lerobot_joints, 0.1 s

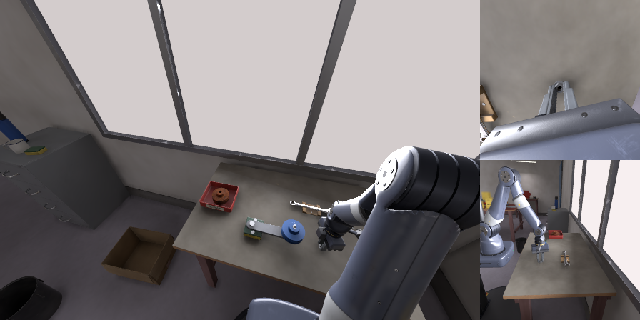R joints 12 36 110 0 35 -116, 404 -73 16, -1 0 -100, -97 -24 1, 16. Torso joints 468. Base. Camera 24 176 706, 75 21 -62, 27 -96 0
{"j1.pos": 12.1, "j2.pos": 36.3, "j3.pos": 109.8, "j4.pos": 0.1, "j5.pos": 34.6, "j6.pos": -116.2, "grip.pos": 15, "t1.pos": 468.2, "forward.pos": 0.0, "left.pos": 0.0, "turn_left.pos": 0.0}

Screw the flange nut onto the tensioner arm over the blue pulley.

{"j1.pos": 11.7, "j2.pos": 33.1, "j3.pos": 109.5, "j4.pos": 0.0, "j5.pos": 38.1, "j6.pos": -116.8, "grip.pos": 0, "t1.pos": 468.3, "forward.pos": 0.1, "left.pos": -0.1, "turn_left.pos": 0.0}
